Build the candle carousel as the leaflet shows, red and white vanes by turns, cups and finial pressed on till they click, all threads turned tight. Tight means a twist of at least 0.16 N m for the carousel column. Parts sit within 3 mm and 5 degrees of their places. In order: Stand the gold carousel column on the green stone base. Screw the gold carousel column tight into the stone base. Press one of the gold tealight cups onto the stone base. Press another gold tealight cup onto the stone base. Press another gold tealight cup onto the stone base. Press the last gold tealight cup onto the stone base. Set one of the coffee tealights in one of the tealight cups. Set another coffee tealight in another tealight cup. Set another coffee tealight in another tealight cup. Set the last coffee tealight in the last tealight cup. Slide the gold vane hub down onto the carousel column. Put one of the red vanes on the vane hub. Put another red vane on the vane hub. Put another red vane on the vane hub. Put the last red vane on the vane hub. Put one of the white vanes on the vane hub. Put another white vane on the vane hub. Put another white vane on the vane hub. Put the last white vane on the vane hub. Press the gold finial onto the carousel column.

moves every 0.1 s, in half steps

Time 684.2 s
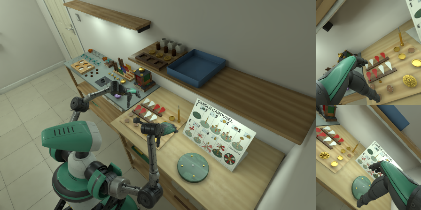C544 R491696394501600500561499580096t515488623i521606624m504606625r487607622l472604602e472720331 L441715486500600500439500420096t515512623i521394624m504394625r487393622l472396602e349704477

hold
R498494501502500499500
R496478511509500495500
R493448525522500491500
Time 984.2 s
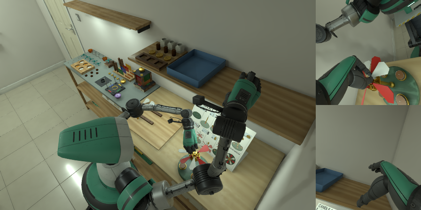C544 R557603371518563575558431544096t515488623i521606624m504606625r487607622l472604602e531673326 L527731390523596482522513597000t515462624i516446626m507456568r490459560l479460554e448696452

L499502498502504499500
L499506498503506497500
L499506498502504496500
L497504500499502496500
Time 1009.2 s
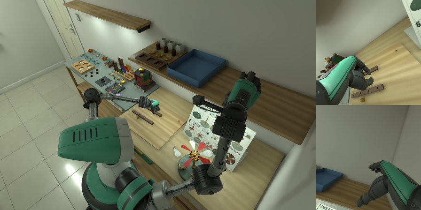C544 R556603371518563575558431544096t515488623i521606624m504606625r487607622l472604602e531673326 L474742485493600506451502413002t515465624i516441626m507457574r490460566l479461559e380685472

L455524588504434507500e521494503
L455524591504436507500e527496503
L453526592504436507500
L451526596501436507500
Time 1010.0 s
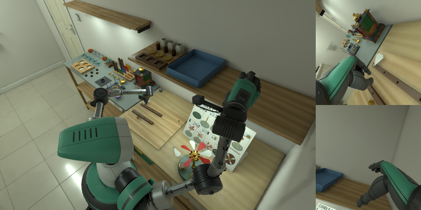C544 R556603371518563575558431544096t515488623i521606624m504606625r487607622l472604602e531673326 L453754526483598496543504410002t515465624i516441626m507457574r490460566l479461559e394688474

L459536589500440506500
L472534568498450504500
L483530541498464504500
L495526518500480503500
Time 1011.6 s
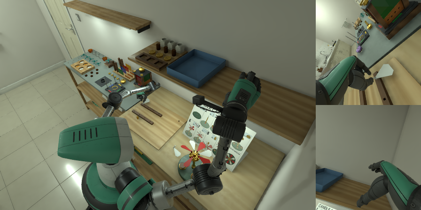C544 R556603371518563575558431544096t515488623i521606624m504606625r487607622l472604602e531673326 L446765541482598488574505433002t515465624i516441626m507457574r490460566l479461559e412699474

L500530500502502499500
L500522500
L500512500
hold
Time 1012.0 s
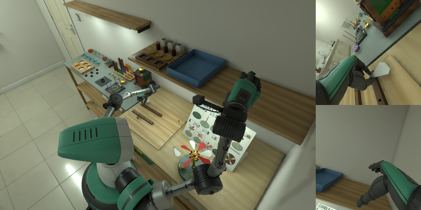C544 R556603371518564575558432544096t515488623i521606624m504606625r487607622l472604602e531673326 L446770541482598488574505433002t515465624i516441626m507457574r490460566l479461559e412701474

hold
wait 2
Lt500498500i501504499
Lt500496500i501507499
Li501506500
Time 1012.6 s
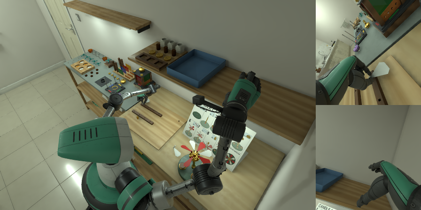C544 R556603371518563575558431544096t515488623i521606624m504606625r487607622l472604602e531673326 L447770541482598489574505433000t515464624i516444625m507457574r490460566l479461559e412701474

Lt500496500i500504500
Lt500499499i500501499
Lt501496499i501504498m500500498r500500498l500500499
Lm500500497r500500497l500500497
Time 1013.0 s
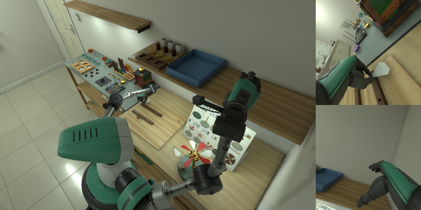C544 R556603371518563575558431544096t515488623i521606624m504606625r487607622l472604602e531673326 L447770541482598489574505433000t515462624i516446625m507457574r490460565l479461559e412701474

Lt500495499i501505499m500500497
Lm500500497r500500497
Li501506498m500500497l501499498
Lm500500497r500499498
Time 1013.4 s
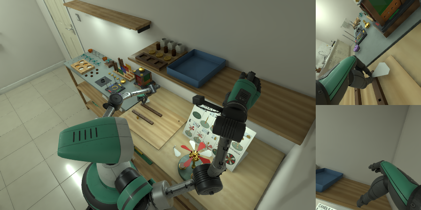C544 R556603371518563575558431544096t515488623i521606624m504606625r487607622l472604602e531673326 L447770541482598489574505433000t515462624i517446626m507456570r490460562l478460556e412701474

Lm500500497r500499498l500499498
hold
hold
hold
L500482500
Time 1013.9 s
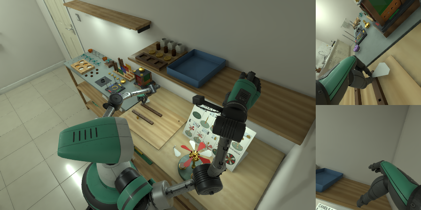C544 R556603371518563575558431544096t515488623i521606624m504606625r487607622l472604602e531673326 L447770541482598489574505433000t515462624i517447625m507456567r490459560l478459554e412701474

L500464497500502500500
L508456488500510500500
L519458470500520500500
L538462443502530499500t501494498
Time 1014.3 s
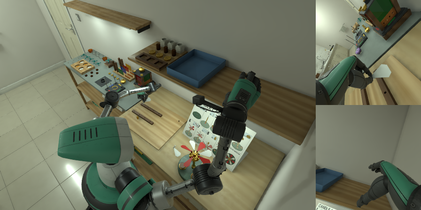C544 R556603371518563575558432544096t515488623i521606624m504606625r487607622l472604602e531673326 L449761537481598491566506425000t515462624i517447625m507456567r490459560l478459554e407696475

L555464417502538499500t501496499i500503499e459460499
L563466399500542497500e472462498
L563466394500542497500m500500501e479468494
L562466392500542497500l501500501e490474495
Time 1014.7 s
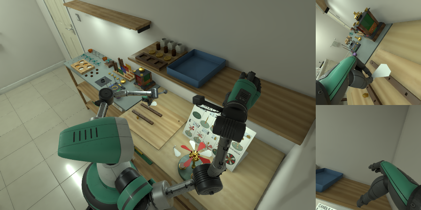C544 R557603371518563575558432544096t515488623i521606624m504606625r487607622l472604602e531673326 L463754516482598498541506409000t515462624i516446625m507456567r490459560l478459554e401688474

L562468392500542497500t501495498i501505498e500478494
L561468390500542497500t501494498m500500499l501500500e512476492
L559468389499542498500l500500499e516476491
L559464389499542498500e520476490
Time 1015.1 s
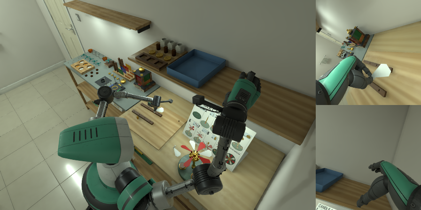C544 R556603371518564575558432544096t515488623i521606624m504606625r487607622l472604602e531673326 L475747493483599504511506401000t515462624i517446625m507456567r490459560l479459554e402683473

L557466389499542498500e526474488
L555464390499542496500e528476486
L555464390499544496500e529476485
L552464390499544498500e535476482
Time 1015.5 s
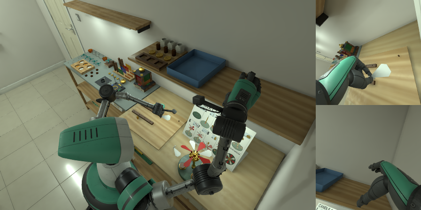C544 R556603371518564575558432544096t515488623i521606624m504606625r487607622l472604602e531673326 L487739469488599510479507402000t515462624i517446625m507456567r490459560l479459554e407678470

L552462390499544498500e538474480
L552462390497544497500e538474477
L552464390497544497500
L552464390497544497500
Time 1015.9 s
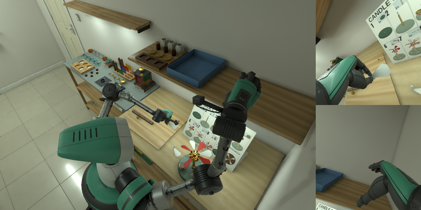C544 R556603371518563575558431544096t515488623i521606624m504606625r487607622l472604602e531673326 L499731446492599512449506414000t515462624i517446625m507456567r490459560l479459554e416672465

L552464390497544497500e541480471
L552464390497544497500e543480467
L554466391497544497500e545484466
L554468391497546497500
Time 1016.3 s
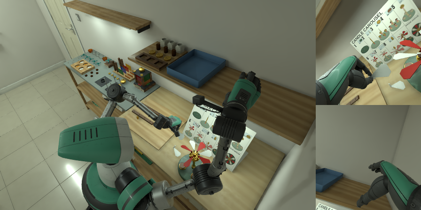C544 R556603371518563575558431544096t515488623i521606624m504606625r487607622l472604602e531673326 L510724422498599512424506436000t515462624i517446625m507456567r490459560l479459554e426668458

L554470391497546497500
L556474392497546497500
L559478392497546497500e551502458
L561488393497546497500e551508458
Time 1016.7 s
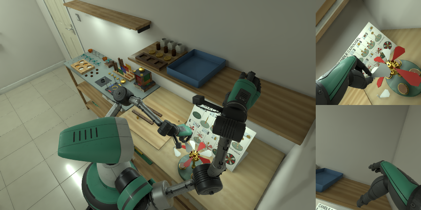C544 R557603371518564575558432544096t515488623i521606624m504606625r487607622l472604602e531673326 L522719398503599511406507465000t515462624i517446625m507456567r490459560l479459554e437668449

L557498399497546497500e549514459
L549516420495542497500e541524471
L538530443496536498500e531528484
L520536472497522497500
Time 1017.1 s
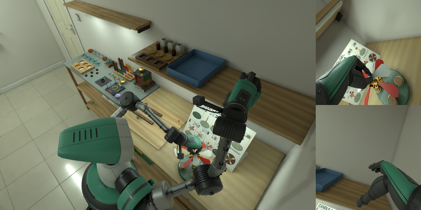C544 R557603371518563575558432544096t515488623i521606624m504606625r487607622l472604602e531673326 L532723382506600508400507493000t515462624i517446625m507456567r490459560l479459554e447672442

L508532493499508498500
L501520502499502498500t502495499
Lt501496499i500504499
Lm500500501l500500501
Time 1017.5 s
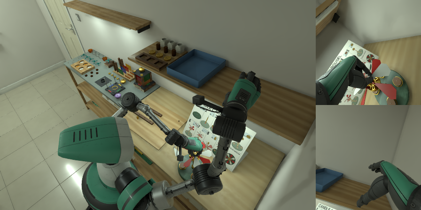C544 R556603371518563575558431544096t515488623i521606624m504606625r487607622l472604602e531673326 L532726382507600507400508495000t515462624i516446625m507456567r490459560l479459554e448675442

Lt501496499
Lr500500501
hold
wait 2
L501506502500494497500
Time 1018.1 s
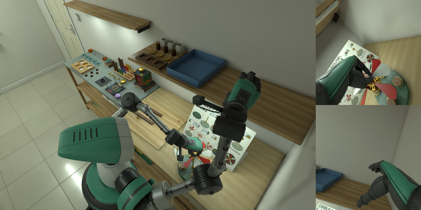C544 R556603371518563575558431544096t515488623i521606624m504606625r487607622l472604602e531673326 L532726382507600507400508495000t515462624i516446625m507456568r490459560l478459555e448675442

L504512502499490496500
L503514500499492496500
L500510500
L500506500
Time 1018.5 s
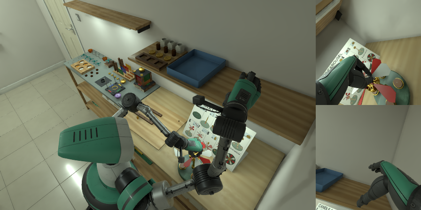C544 R557603371518563575558432544096t515488623i521606624m504606625r487607622l472604602e531673326 L533729382510599507401510490000t515462624i516446625m507456568r490459560l478459555e448675442

L500506500
L500506500
L497506500
hold
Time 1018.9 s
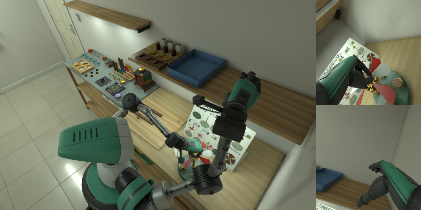C544 R557603371518563575558431544096t515488623i521606624m504606625r487607622l472604602e531673326 L533730382509599507401510490000t515462624i516446625m507456568r490459560l478459555e448676442

L500500500
hold
hold
hold
